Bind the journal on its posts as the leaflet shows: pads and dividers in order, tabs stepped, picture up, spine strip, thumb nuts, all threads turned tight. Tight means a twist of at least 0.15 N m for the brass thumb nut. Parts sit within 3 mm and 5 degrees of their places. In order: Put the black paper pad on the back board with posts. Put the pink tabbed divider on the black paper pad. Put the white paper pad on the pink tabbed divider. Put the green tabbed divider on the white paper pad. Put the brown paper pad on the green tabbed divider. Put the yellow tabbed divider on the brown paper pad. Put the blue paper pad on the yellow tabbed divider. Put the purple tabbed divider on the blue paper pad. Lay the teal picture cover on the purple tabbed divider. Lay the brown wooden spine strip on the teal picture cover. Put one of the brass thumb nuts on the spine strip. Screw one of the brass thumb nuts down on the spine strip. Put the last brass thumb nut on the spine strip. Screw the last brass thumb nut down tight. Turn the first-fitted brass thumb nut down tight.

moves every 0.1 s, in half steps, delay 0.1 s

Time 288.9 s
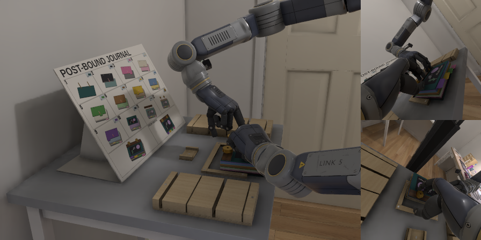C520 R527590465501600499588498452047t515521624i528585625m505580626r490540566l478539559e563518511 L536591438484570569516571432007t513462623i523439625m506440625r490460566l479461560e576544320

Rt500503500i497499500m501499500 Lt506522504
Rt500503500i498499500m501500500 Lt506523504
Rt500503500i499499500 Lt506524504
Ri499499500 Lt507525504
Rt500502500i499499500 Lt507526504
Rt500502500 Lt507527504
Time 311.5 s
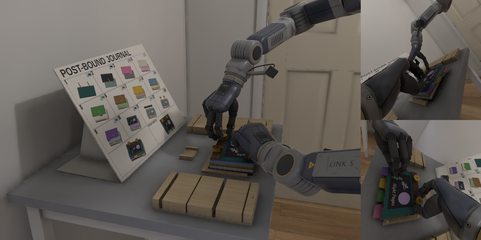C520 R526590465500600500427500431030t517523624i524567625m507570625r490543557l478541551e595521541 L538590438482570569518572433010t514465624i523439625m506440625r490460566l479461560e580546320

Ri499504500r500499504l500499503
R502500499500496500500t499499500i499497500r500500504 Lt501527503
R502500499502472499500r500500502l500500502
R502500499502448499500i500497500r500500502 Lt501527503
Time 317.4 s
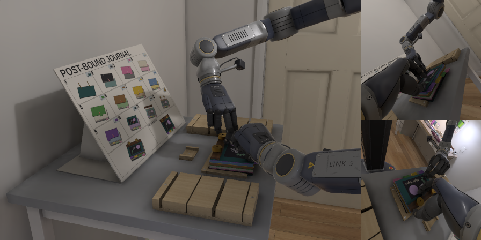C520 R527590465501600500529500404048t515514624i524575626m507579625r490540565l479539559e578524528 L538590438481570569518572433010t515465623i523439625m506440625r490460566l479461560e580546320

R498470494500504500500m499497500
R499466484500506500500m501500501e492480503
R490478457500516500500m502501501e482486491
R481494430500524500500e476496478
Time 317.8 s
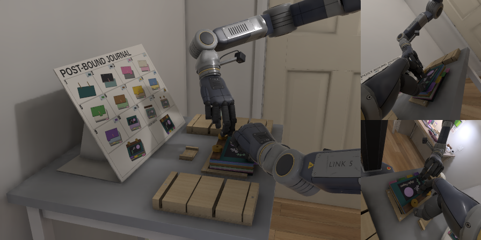C520 R525584462500600500524500403042t515518624i524575626m505575625r490540566l479539559e578521529 L538590438482570569518572433011t515465623i523439625m506440625r490460566l479461560e580546320

R481500430500524500500
R486500444501520502500
R489502460501514502500 Lt501526504
R493502473
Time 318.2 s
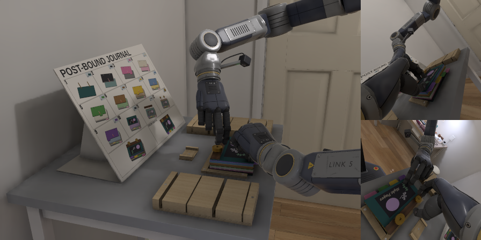C520 R521584449500600500508500400042t515518624i524575626m507575625r490540566l479539559e573521524 L538590438482569570518572433010t515465623i523439625m506440625r490460566l479461560e580546320

R497500486498502501500
R501500496498502501500
hold
hold
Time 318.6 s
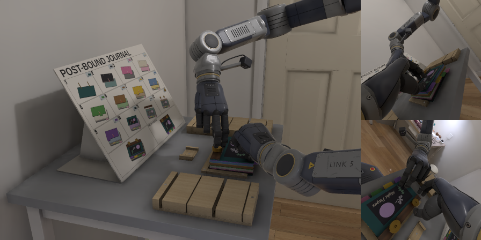C520 R520584446500600500506500400042t515518624i524575626m507575625r490540566l479539559e572522522 L538590438482569570518572433010t515464624i523439625m506440625r490460566l479461560e580546320

Lt501527502
hold
R502502499 Lt501528502
R502510499
R500516500
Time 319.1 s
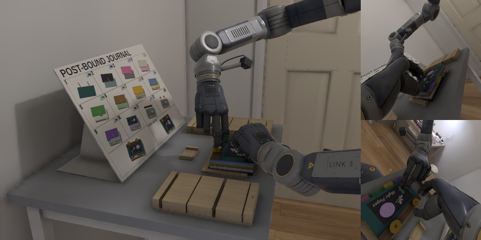C520 R520585446500600500506500400042t515518624i524575626m507575625r490540566l479539559e572522522 L538590438482570569518572433010t515465623i523439625m506440625r490460566l479461560e580546320

R500518500
R502516499 Lt501528503
R503514501
R501510502
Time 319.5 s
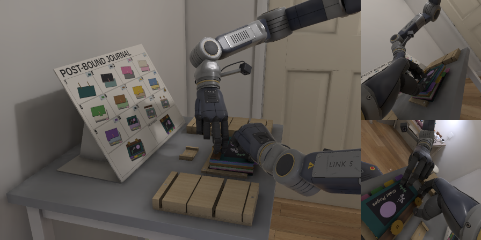C520 R520589446500600500506500400042t515518624i524575626m507575625r490540566l479539559e572524522 L538590438482570569518572433010t515465623i523439625m506440625r490460566l479461560e580546320

R500508500e497496499
Rt500505500i500494500m500495500e497494499
hold
Ri500494500m500495500
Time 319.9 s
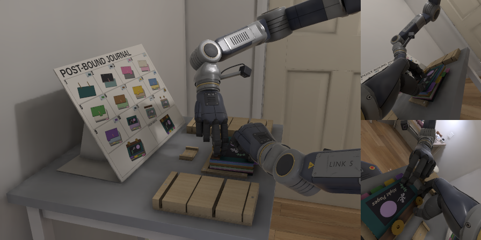C520 R520590446500600500506500400037t515520624i524571626m507572625r490540566l479539559e572524521 L538590438482570569518572433010t515465623i523439625m506440625r490460566l479461560e580546320

Rt500504500i500494500m500495500 Lt501529503
Rt500504500i500494500m500495500
Rt500505500i499494500m500495500
Rt500505500i499493500m500495500 Lt501528503
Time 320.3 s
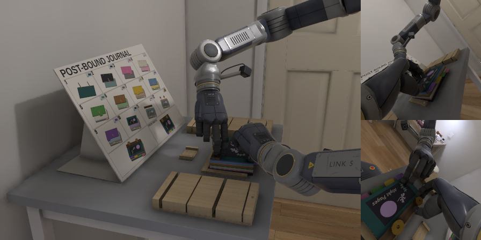C520 R520590446500600500506500400028t515523624i524565626m507566625r490540566l479539559e572524521 L538590438482569570518572433011t515465623i523439625m506440625r490460566l479461560e580546320

Rt501506500i499492499m500495500
Rt501506500i500491499m500495500
R501502502t500506500i499491499m500500499
Rt501506499i499495499m500497499
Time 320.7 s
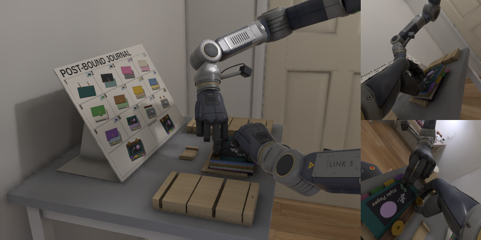C520 R520590446500600500506500400020t515526625i525560627m507562626r490540566l479539559e572524521 L538590438481569570518572433011t515465623i523439625m506440625r490460566l479461560e580546320

Rt501515496i498492497m499493497r500500498l500500498
Rt502523492i497487494m499488495r500500497 Lt501527503
Rt503525491i497485494m499488495r500500497l501500497
R501502502500516500500t503526491i496484494m500487495r500500497
R500502500500544500500r500500497l501501498
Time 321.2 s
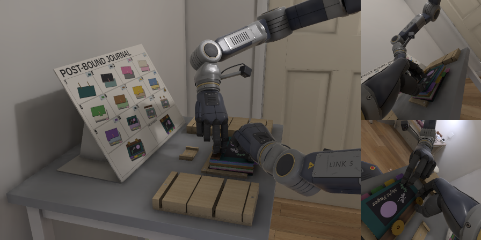C520 R520590446500600500506500400016t514529624i525559626m506561625r490540563l479540557e572524521 L538590438481569570518572433011t515465623i523439625m506440625r490460566l479461560e580546320

R501502502501562502500r500500497l500500498e524486534
R499502503501570502500
R497502503500570500500t510525491i497487495r500501497l500500498
R495502504500566500500e511490515
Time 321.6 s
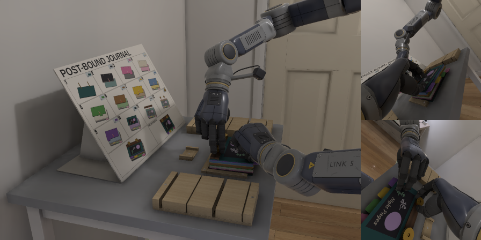C520 R521590445500600500466500406016t510529624i525556625m507562625r490540560l479540554e576521527 L538590438481569569518572433010t513465623i523439625m506440625r490460566l479461560e580546320

R497502505500554500500i497490496m498484493r500501498l500501498e517522507 Lt503526503
R499502504501530502500
Rr500501498
R497502505500504500500l500501499
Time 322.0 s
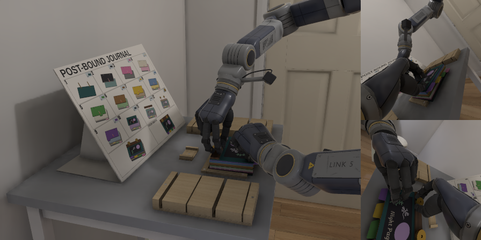C520 R521590445500600500435500424015t515529624i524556626m507562626r490541557l478541552e579522530 L538590438481569569518572433010t514465623i523439625m506440625r490460566l479461560e580546320

R497502505
R499502504502512499500t504525491r499502499e508518497
R499502504502538499500e520552491
R499502504502562499500
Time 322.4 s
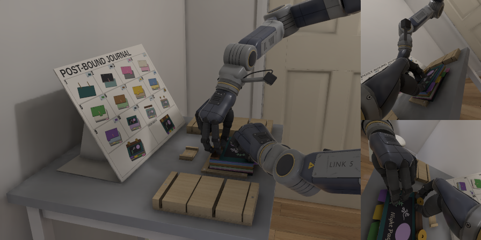C520 R521590445500600500432500427015t516529624i524556626m507562626r490542556l478542551e580524529 L538590438481570569518572433010t515465623i523439625m506440625r490460566l479461560e580546320

R499502504502576499500 Lt502525504
R499502504503576501500
R500502506501548502500
R502502506500518500500t502524492
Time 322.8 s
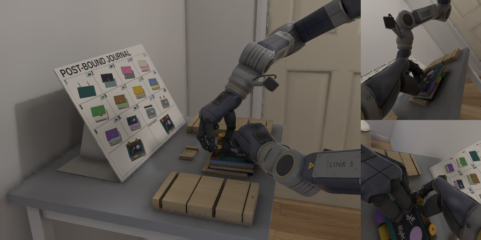C520 R520590445500600500405500469015t516529624i524556626m507562626r490543556l478542551e583538523 L538590438482570569518572433010t515465624i523439625m506440625r490460566l479461560e580546320

hold
R501500504502502499500 Lt500526502
Lt500527502
hold
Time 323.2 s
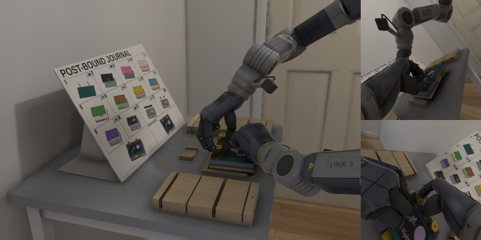C520 R520590445500600500403500477015t516529624i524557626m507562626r490543556l478542551e583539522 L538590438482570569518572433010t515464624i523439625m506440625r490460566l479461560e580546320

Rt501519494i498492497m499488495
R502502506t500506498i499497499m500496498 Lt500527503
Rt500499500i500501500m500501500
Rt500498500i500502500m500502500 Lt499527503
Rt500497500i500503500m500503500
Rt500496500i500504500m500503500
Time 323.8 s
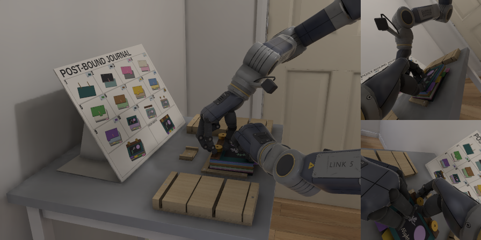C520 R520590445500600500403500477020t516527624i524559626m507565626r490543556l478542551e583539522 L538590438482570570518572433010t515465623i523439625m506440625r490460566l479461560e580546320

Rt500490500i501515499m500511499r500498504l501498502 Lt500528503
Rt500492500i501519499m500509499l501497503
R501500502t499496500i500519499r500498507l500498505
Ri498508500m500501500r500500504
